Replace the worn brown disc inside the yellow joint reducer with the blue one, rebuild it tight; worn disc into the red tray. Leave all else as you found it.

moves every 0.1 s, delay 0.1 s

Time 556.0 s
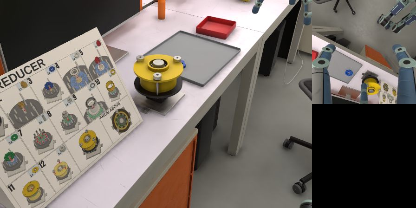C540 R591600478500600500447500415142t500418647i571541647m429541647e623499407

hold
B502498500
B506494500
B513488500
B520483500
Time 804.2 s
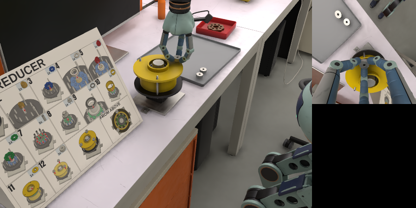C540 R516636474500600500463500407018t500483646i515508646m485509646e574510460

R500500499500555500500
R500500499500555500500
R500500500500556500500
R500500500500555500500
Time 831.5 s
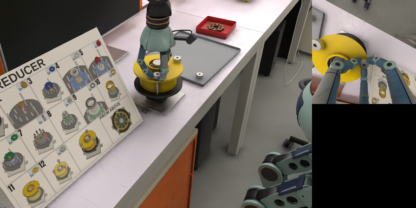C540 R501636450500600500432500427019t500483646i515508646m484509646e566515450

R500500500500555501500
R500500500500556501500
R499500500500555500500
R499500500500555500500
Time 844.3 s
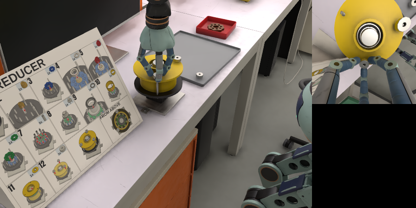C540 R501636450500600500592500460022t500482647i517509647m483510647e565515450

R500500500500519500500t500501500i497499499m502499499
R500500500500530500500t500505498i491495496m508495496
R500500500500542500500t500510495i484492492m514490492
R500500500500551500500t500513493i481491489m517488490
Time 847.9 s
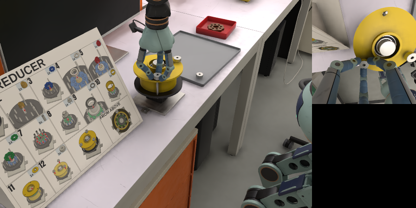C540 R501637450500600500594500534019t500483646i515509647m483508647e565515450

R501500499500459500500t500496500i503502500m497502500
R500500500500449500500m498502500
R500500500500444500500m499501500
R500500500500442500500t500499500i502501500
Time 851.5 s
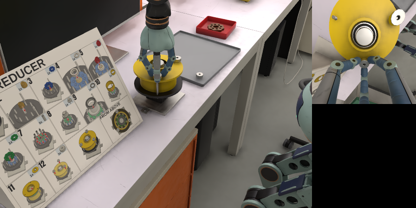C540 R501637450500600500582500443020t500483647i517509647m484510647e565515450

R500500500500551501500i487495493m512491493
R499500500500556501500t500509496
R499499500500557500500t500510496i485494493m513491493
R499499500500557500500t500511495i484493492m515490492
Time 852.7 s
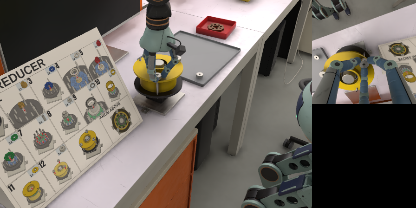C540 R501637450500600500400500493018t500483646i516508646m486509646e565515450

R500499500500557501500
R500499501500557501500
R500499501500556500500t500512494i483495491
R500499500500557500500
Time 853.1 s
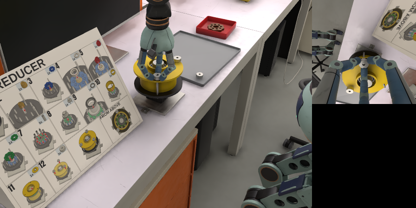C540 R501637450500600500429500571018t500483646i516507646m486509646e565515450

R500500500500556500500
R500499500500557501500m514488491
R499499500500557501500
R499499500500557500500i483495492m512486491
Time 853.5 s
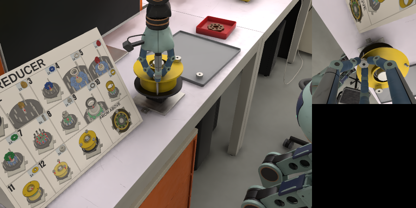C540 R501637450500600500506500600018t500483646i516508646m487510646e565515450

R499499500500557500500
R499500501500557501500i482497492m511483491
R499499501500555501500m510481491
R500499500500545500500
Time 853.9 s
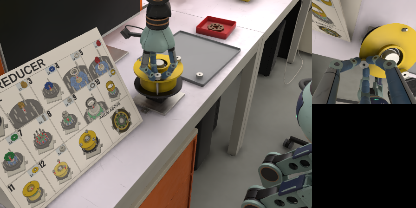C540 R501637450500600500579500562018t500483646i515505645m488514646e565515450

R500500499500533500500i484502493m510479490
R500500499500518500500i482505493m510478490
hold
Ri481507494
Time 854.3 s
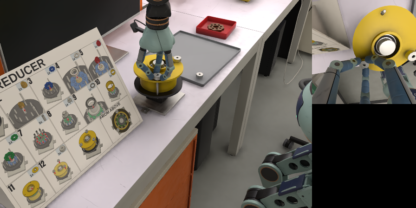C540 R501637450500600500596500526017t500484645i516502645m487513646e565515450

hold
R500499500500501500500t500509496i486502495m510486493
Rt500503499i495501499m503495498
Rt500499500i501500500m499500500
Rt500497500i502502500m497501500
Rt500496500i503503500m496501500
hold
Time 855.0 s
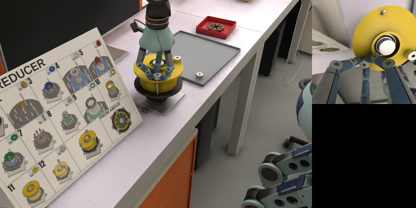C540 R501637450500600500597500526021t500482646i518502646m486515647e565515450

hold
Rt500499500i501503500m497500500
Rt500498500i501505500m497498500
Ri501506501m497497500
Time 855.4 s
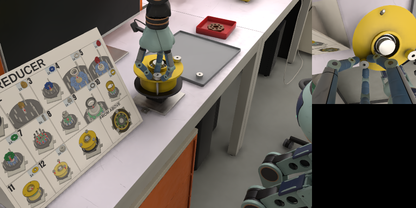C540 R501637450500600500597500526027t500479646i520505646m483515647e565515450

Rt500498501
Ri501503501
Ri501503501
R501498500t500498500i503504501m498501500
R501487501500499500500
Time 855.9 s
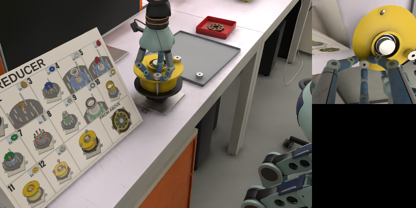C540 R501637450500600500597500526029t500477647i519510646m480512647e565515450

R502476503500495500500m498500500
R508476510500480500500i501500500
R515483519500464500500
R521492526500452499500
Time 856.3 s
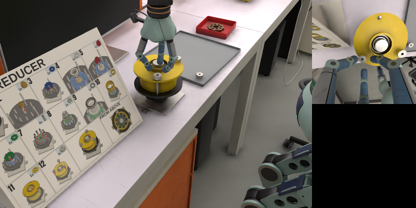C540 R502629452500600500592500539035t500475647i522513647m478513647e570511450

R524498529500445499500
R524501530500442500500
R524501530501441500500
R525501530501441499500
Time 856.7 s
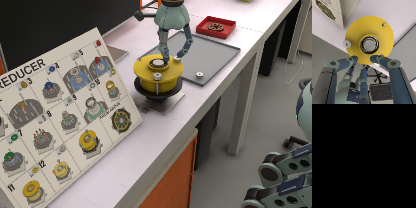C540 R512627464499600499538501592034t500475647i522513647m478512647e577507455

R524501530500442499500
R524501530500442499500
R524503529501443500500
R522512526501448500500
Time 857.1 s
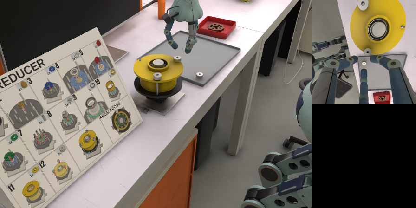C540 R522627477500600499454500589034t500475647i522513647m478512647e583504459

R519523524500453499500
R519533525500451499500
R521540526501449500500
R519540523501455500500
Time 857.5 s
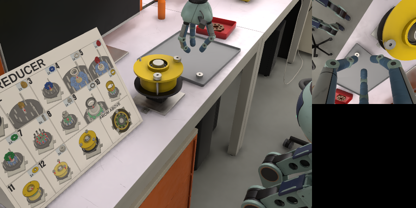C540 R531636488500600499406500533034t500475647i522513647m478512647e581507465

R515537518501464500500
R509532511501478500500
R504525505500490500500
R501514501
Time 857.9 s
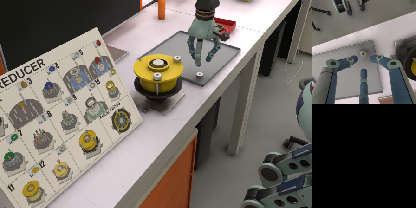C540 R538653496500600500402500481035t500475647i522513647m478512647e575515474

hold
R500500500501500500500
hold
hold
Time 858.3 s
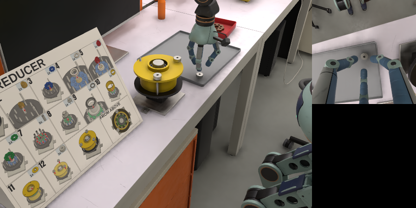C540 R538656497500600500402500478035t500475647i522513647m478512647e573517475

R499511500
R499522500
R499525500
R499519500
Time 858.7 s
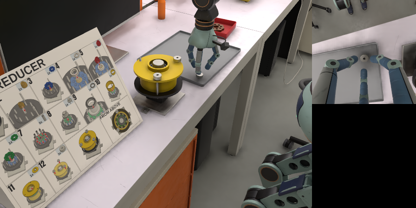C540 R538662497500600500402500478034t500475647i522513647m478512647e569522477

R500511499
hold
hold
hold
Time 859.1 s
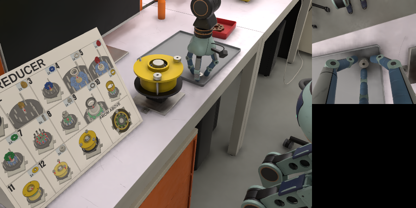C540 R538666497500600500402500478034t500475647i522513647m478512647e567524478

Rt500505500i495497500m504498500
hold
Rt500505500m504498500
Rt500505500i495497500m505498500
Rt500505500i495497500m505498500
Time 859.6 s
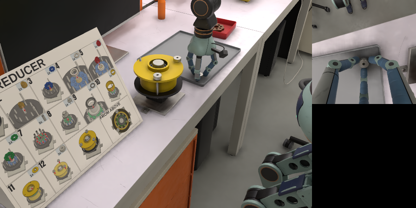C540 R538666497500600500402500478026t500479647i518510647m481511647e567524478

Rt500505500i495497500m505497500
Rt500502499i497498498m502498499
Rt500506497i492495495m507495496
Rt500510495i487493492m512492493
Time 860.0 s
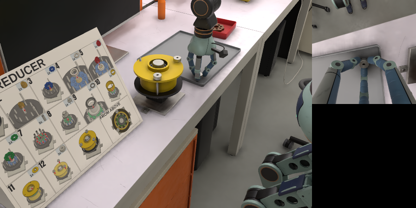C540 R538666497500600500402500478021t500482647i516509648m484510648e567524478

Rt500511494i486492492m514492492
hold
hold
R499487500500499500500
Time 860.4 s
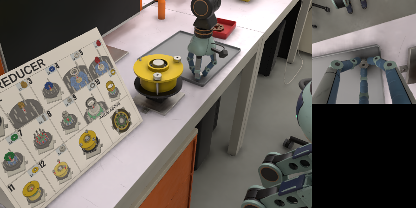C540 R538666497500600500402500478019t500483646i515509646m485509646e567524478

R497472499500496500500t500507497i491494496m509495495
R490462496500485500500
R482457492500473500500
R473453489500462499500t500508497i489494495m510494495
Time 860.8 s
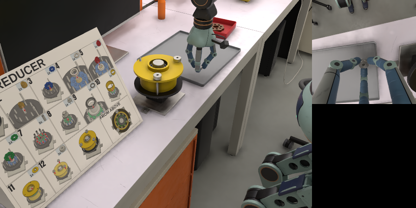C540 R536656496500600500405500468019t500483646i515508646m485509646e572517474

R468452487500455499500t500510496i488493494m512493494
R468455487500456500500t500511495i486492492m513492493
R470459488499457500500i487492493
R470470488499457499500
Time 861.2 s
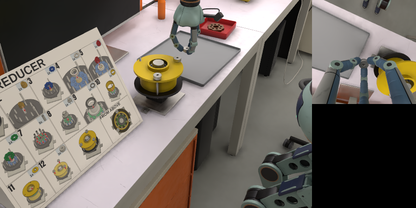C540 R523636491500600501441500419019t500483646i515508646m485509646e578510466

R469481488500456500500
R465488486500451500500
R462491484500446500500
R460492484500443500500
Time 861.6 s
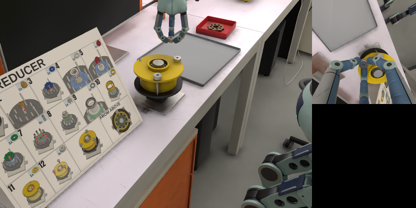C540 R509626485500600500505500400019t500483646i515508646m485509646e575510463

R461494484500444500500
R465498485500450500500
R471502488500458500500
R482511493499473501500
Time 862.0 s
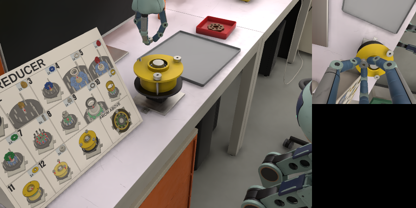C540 R493623478501600500577500436019t500483646i515508646m485509646e566517460

R492517497499488501500
R498513499
hold
hold
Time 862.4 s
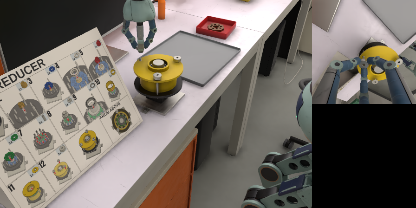C540 R488628476500600500590500457019t500483646i515508646m485509646e561522460

hold
R500501500
R500503499
R500511499
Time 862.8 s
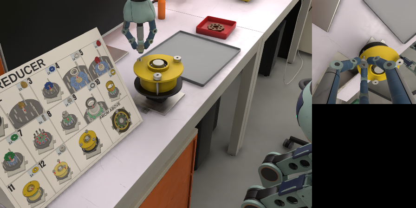C540 R488629476500600500590500457019t500483646i515508646m485509646e561522460

R500518500
R500515500
R500508500
R500503500
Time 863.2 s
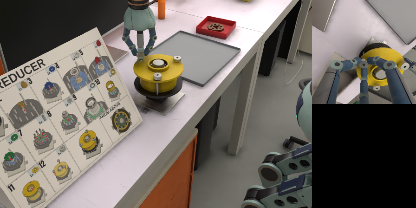C540 R488634475500600500590500457019t500483646i515508646m485509646e559524460

hold
hold
R500498500
R500496500
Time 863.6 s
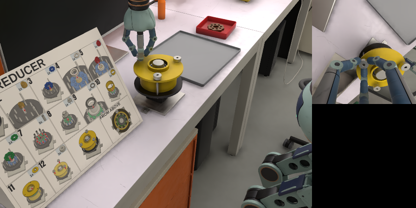C540 R488635475500600500590500457018t500483646i515508646m485509646e559524460

Rt500509496i489493494m510493494
hold
hold
R500501499m511493495
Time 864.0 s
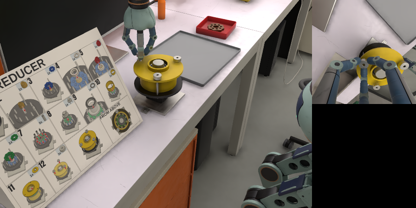C540 R488634475500600500590500457019t500483646i515508646m484509646e559524460

R500503499
R500504500
R500503500
hold
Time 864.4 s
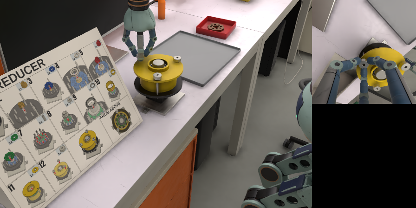C540 R488635475500600500590500457019t500483646i515508646m484509646e559524460

R500500500
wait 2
R500502501
R500503501
R500503501
